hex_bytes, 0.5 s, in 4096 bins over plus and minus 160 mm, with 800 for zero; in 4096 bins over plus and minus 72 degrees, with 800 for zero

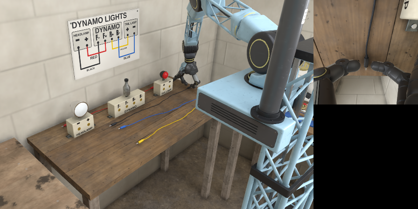R 234 819 1685, 7 99 9, -72 -1 70, 21, tips 0 -24 158, 30 120 161, 0 21 160, -30 121 160. Base. Camera 1692, 1 50 87, 100 -3 0

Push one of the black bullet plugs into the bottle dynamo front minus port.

7F380282E800800800DB98008008008007D98208008008008007ED812800800800
